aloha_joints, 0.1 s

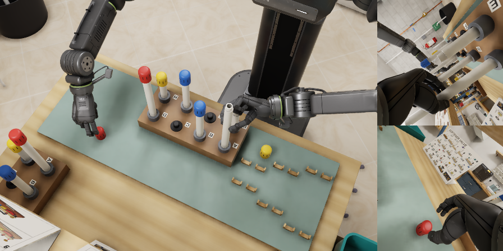R joints 71 53 -78 61 99 -49 -29, 640 -372 95, 0 0 -100, 87 48 0, 42, tips 13 12 104, 20 67 105, 5 67 106, -8 34 55, -18 34 49. L joints 95 43 -123 118 -65 -29 63, 519 2 205, 91 -39 -12, 39 92 -3, 16, tips 13 -24 105, 20 -52 106, 6 -53 106, -8 -36 47, -18 -35 43. Torso joints 737. Base. Camera 996 155 1155, -40 -23 -89, -45 89 -3
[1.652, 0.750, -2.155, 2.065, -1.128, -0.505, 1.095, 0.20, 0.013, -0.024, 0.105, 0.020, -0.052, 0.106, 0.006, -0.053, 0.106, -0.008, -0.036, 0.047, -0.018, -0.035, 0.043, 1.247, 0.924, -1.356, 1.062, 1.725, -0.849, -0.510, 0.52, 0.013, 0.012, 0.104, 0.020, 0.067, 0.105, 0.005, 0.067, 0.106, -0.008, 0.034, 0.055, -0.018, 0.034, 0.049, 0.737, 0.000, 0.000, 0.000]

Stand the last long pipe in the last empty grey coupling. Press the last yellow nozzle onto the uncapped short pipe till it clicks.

[1.623, 0.744, -2.153, 2.047, -1.155, -0.512, 1.103, 0.01, 0.016, -0.040, 0.100, 0.018, -0.042, 0.103, 0.005, -0.047, 0.103, -0.009, -0.035, 0.047, -0.018, -0.035, 0.043, 1.247, 0.923, -1.356, 1.062, 1.725, -0.849, -0.510, 0.52, 0.013, 0.012, 0.104, 0.020, 0.067, 0.105, 0.005, 0.067, 0.106, -0.008, 0.034, 0.055, -0.019, 0.034, 0.049, 0.737, 0.000, 0.000, 0.000]
